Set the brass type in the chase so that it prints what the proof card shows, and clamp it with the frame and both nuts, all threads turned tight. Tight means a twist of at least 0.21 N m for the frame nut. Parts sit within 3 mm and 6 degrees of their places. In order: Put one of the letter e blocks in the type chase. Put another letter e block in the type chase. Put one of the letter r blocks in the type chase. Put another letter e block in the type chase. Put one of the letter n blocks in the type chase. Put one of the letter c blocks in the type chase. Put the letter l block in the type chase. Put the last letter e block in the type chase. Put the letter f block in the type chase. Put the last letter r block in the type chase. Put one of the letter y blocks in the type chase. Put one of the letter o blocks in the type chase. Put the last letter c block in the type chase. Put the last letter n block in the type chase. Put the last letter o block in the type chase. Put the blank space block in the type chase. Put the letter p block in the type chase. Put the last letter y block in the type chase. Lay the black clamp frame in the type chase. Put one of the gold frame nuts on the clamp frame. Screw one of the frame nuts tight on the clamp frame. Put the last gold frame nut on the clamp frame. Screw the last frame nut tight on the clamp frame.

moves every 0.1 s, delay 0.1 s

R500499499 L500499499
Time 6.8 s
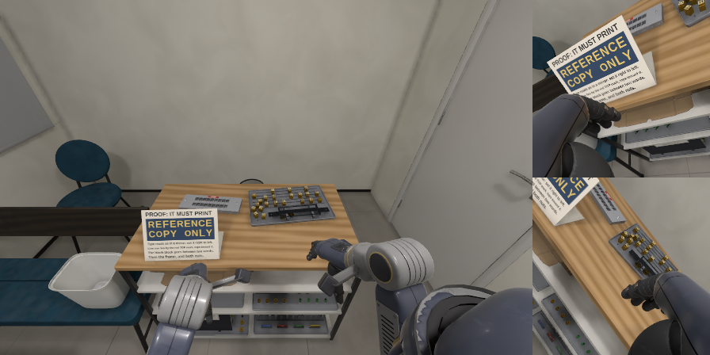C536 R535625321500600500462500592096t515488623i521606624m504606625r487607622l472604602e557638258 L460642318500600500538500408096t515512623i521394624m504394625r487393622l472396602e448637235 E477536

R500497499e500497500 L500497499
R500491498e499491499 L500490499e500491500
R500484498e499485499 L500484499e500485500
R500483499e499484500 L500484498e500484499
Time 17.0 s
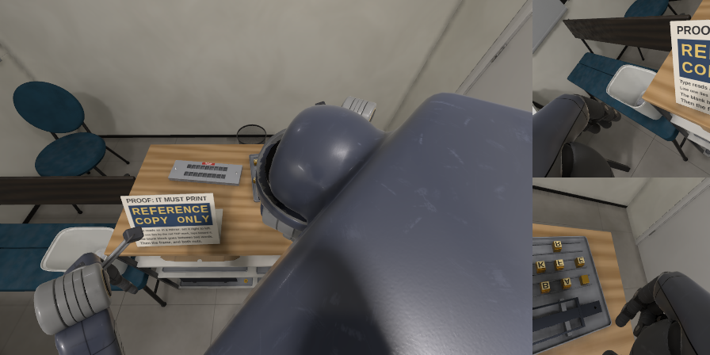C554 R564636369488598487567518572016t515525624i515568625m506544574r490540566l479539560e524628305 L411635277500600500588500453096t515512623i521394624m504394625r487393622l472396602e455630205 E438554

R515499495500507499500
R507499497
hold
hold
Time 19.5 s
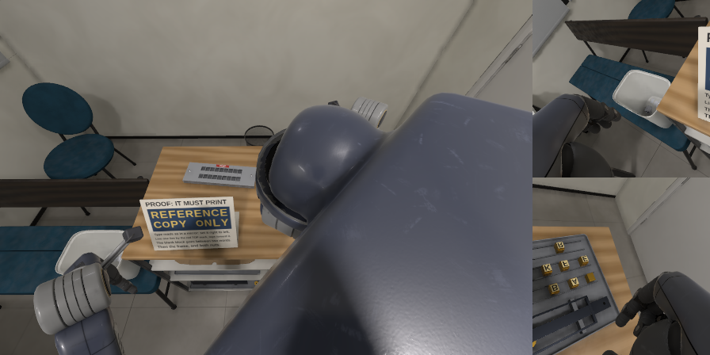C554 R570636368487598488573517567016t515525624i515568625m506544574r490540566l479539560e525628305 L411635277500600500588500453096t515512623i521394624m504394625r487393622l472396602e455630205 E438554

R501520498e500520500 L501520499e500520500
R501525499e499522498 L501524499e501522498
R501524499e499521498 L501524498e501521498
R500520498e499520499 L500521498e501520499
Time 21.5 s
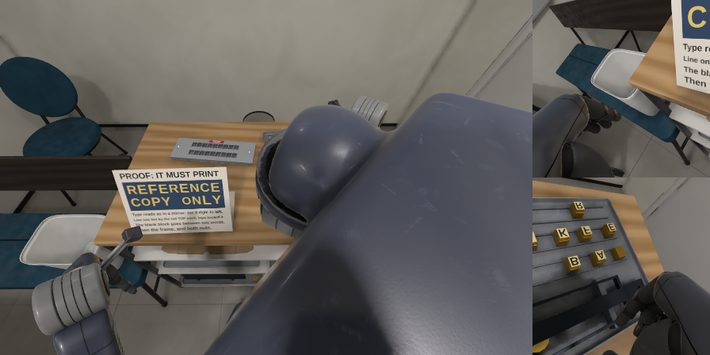C554 R570635368487599488573517567016t515525624i515568625m506544574r490540566l479539560e525628306 L411635277500600500588500453096t515512623i521394624m504394625r487393622l472396602e455630205 E438554

R499499499t501501500
R495497500501503499500t501503500i500498500
R490494502502507498500t501509498i501492498m500500498r500500498l500500499
R481495506502510498500t500503500i500498500m500500499r500500499l501500500
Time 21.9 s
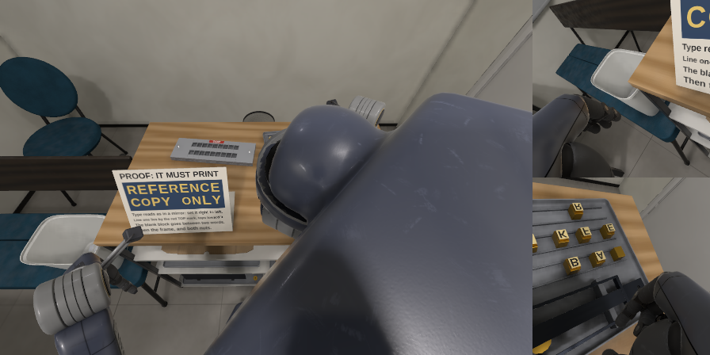C554 R568634369488599490575516564013t515527624i515567625m506544574r490540566l479539560e525628305 L411635277500600500588500453096t515512623i521394624m504394625r487393622l472396602e455630205 E438554

R473498510502512498500t500508498i500493498m500500498r500500498l500500499
R464501513502513497500t499496501i499503501m500500501r500500501l500500501
R457503516502513497500
R454506517501512497500
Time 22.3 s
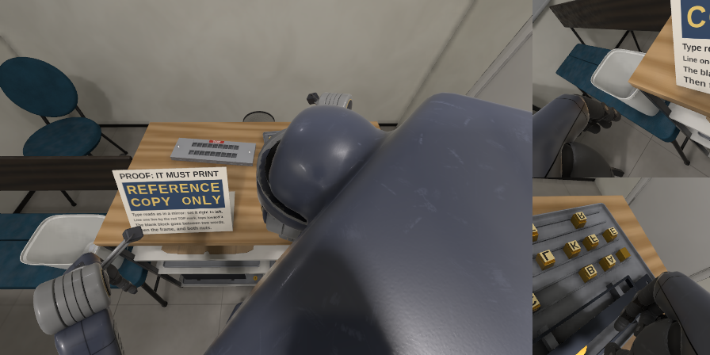C554 R555634374491599495586511550007t515531624i515564625m506543573r490540565l478539559e520629305 L411635277500600500588500453096t515512623i521394624m504394625r487393622l472396602e455630205 E438554

R454508518501513497500
R456510517502513497500
R459511516502513497500
R465511513501513497500
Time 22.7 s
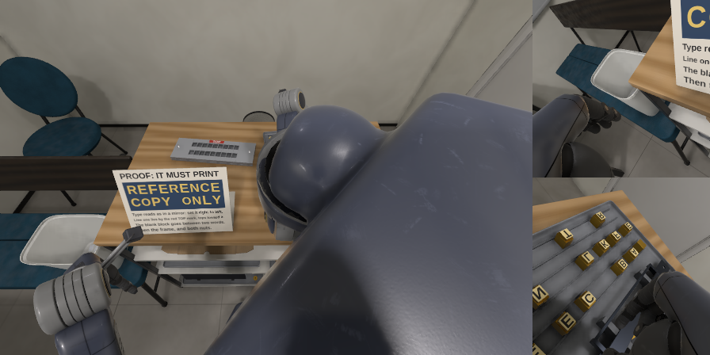C554 R535638383495600498595505532012t515528624i515566625m506544574r490540566l478539560e515628308 L411635277500600500588500453096t515512623i521394624m504394625r487393622l472396602e455630205 E438554

R473511509501512497500
R482510506501510498500e496496509
R490508503501508498500
R496504500501505499500
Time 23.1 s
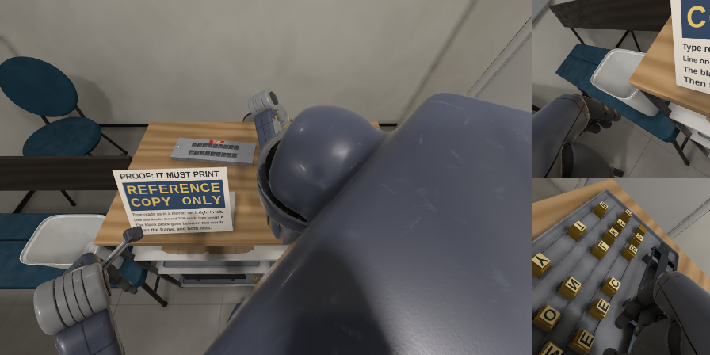C554 R525643387500600500599500515012t515528624i515566625m506544574r490540566l478539560e512626313 L411635277500600500588500453096t515512623i521394624m504394625r487393622l472396602e455630205 E438554

hold
hold
hold
R499505506
R497510511500499501500
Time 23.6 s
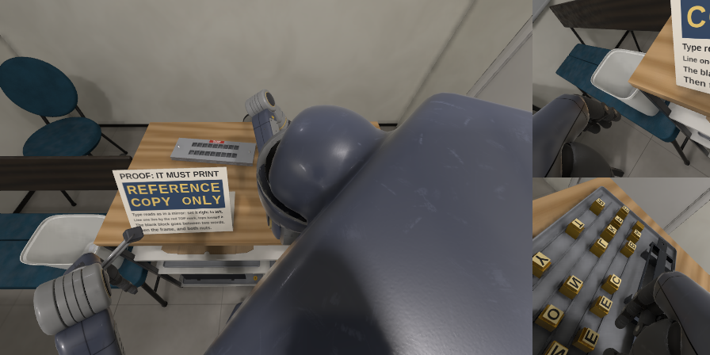C554 R524644387501600500599499512012t515528624i515566625m506544574r490540566l478539560e511625314 L411635277500600500588500453096t515512623i521394624m504394625r487393622l472396602e455630205 E438554

R497513509
R499513505
R500511501500500500500
R500508499
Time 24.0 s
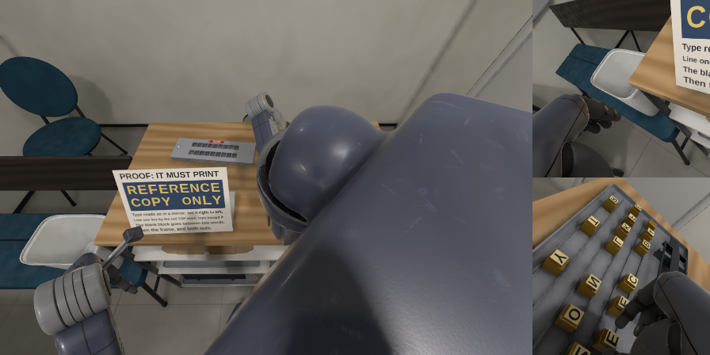C554 R523650391500600500599500513012t515528624i515566625m506544574r490540566l478539560e511625315 L411635277500600500588500453096t515512623i521394624m504394625r487393622l472396602e455630205 E438554

R500504499
hold
hold
Rt500505500i500496500
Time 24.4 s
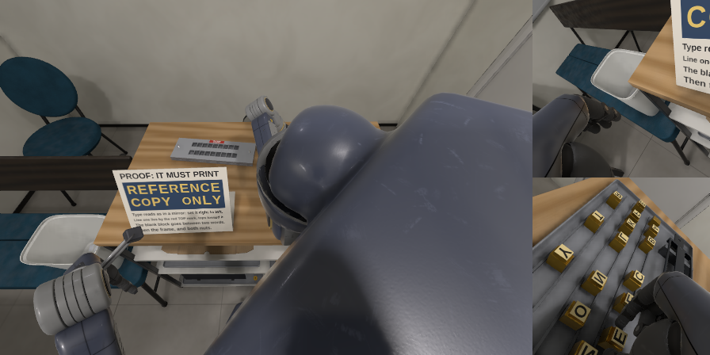C554 R522652391500600500599500513012t515528624i515566625m506544574r490540566l478539560e511625314 L411635277500600500588500453096t515512623i521394624m504394625r487393622l472396602e455630205 E438554

Rt500506500
Ri500495500
Rt500499500i500495500
Rt500501500i500498500
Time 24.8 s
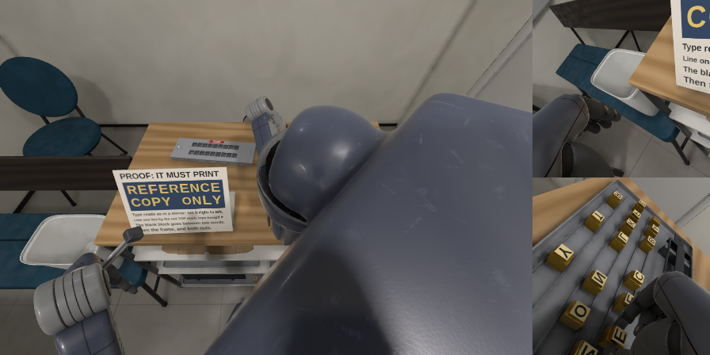C554 R522652391500600500599500513007t515531625i515562626m506544574r490540566l478539560e511625314 L411635277500600500588500453096t515512623i521394624m504394625r487393622l472396602e455630205 E438554

Rt501506498i501496498m500500499r500500499l501500498
Rt501508498m500500497r500500497
Rt501508498i501496499l501500497
Ri500495499m500500497r500500497
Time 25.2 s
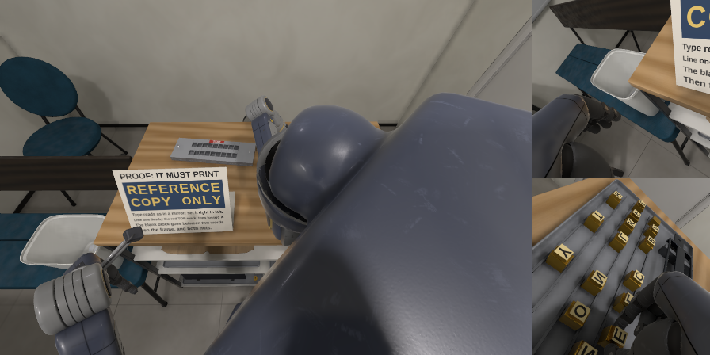C554 R522652391500600500599500513005t515533624i516562625m506544572r490540564l479539558e511625314 L411635277500600500588500453096t515512623i521394624m504394625r487393622l472396602e455630205 E438554

Rt500505499m500500497r500500497l500500498
Rm500500497l500500498
hold
R501494499m500500498r500501499l500501498
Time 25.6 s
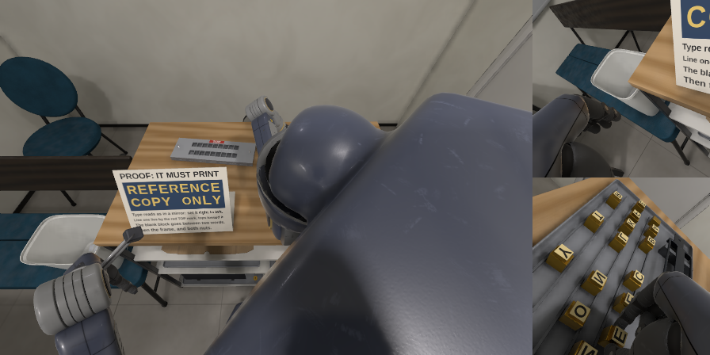C554 R522652391500600500599500513005t515533624i515562625m507544569r490540561l479539555e511625314 L411635277500600500588500453096t515512623i521394624m504394625r487393622l472396602e455630205 E438554

R501489499
R501483499
R500479499
R496482499500496500500
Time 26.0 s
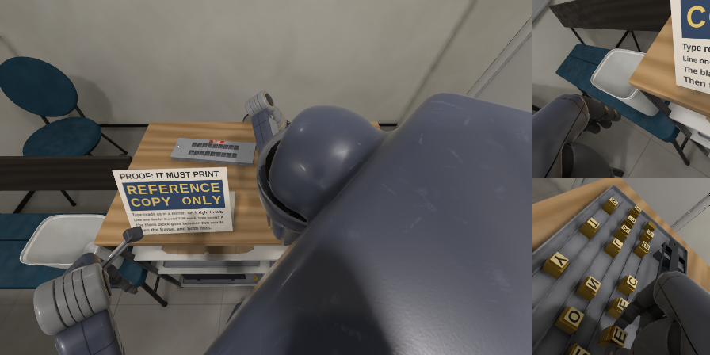C554 R523647391500600500599500513005t515533624i515562625m507544567r490541560l479540554e511625316 L411635277500600500588500453096t515512623i521394624m504394625r487393622l472396602e455630205 E438554

R491489499501491499500
R486493500501486499500
R481493501502482499500
R477493501503478499500
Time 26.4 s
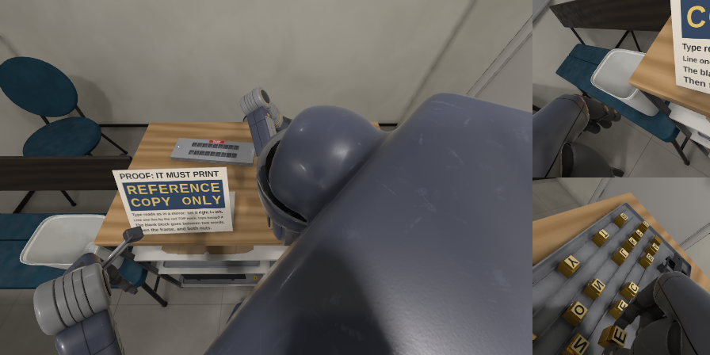C554 R518642392501600501596499529005t515533624i515562625m507544567r490541560l479540554e510625315 L411635276500600500588500453096t515512623i521394624m504394625r487393622l472396602e455630205 E438554

R475495501503474499500
R474495502503472500500
R474496502503471500500
R475496501503471500500
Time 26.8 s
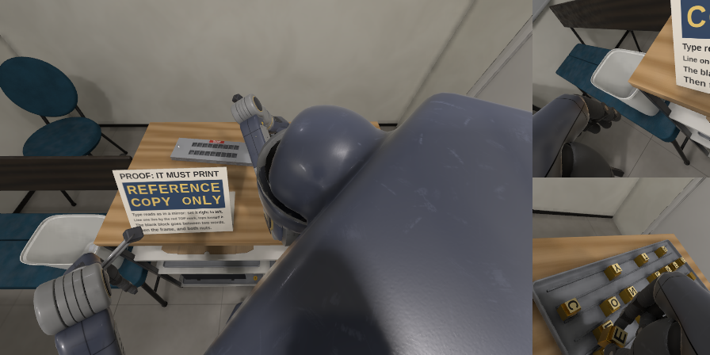C554 R506640393501600506577496564005t515533624i515562625m507544567r490541560l479540554e511627309 L411635277500600500588500453096t515512623i521394624m504394625r487393622l472396602e455630205 E438554

R475496501503471500500e507504487
R474497502504471501500e507504489
R474498502504471502500e505503489
R475497501503471502500
